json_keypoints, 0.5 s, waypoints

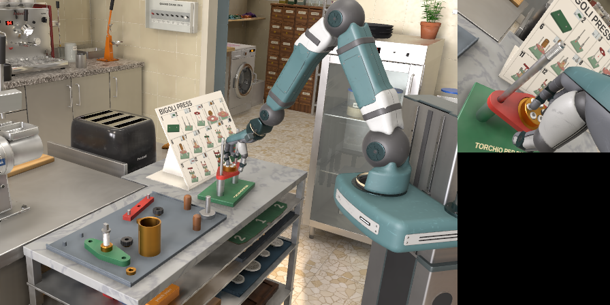R 327 -412 118, 3 -5 -100, 52 -85 6, 25, tips 15 19 125, 14 75 124, 7 44 74. Base. Camera 754 992 670, -26 -91 -33, -96 26 6
{"arm": {"points": [323.4, -405.9, 237.5, 315.5, -392.5, 116.4, 339.0, -431.2, 119.1], "thumb": [14.9, 18.8, 124.5], "index": [14.4, 74.6, 124.3], "middle": [6.6, 43.9, 73.9]}, "base": [0.0, 0.0, 0.000]}

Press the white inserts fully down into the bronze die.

{"arm": {"points": [322.4, -412.7, 241.7, 311.1, -393.6, 121.7, 334.5, -431.9, 121.8], "thumb": [15.2, 19.0, 124.9], "index": [15.5, 74.2, 126.6], "middle": [6.6, 43.4, 73.5]}, "base": [0.2, 0.0, 0.001]}
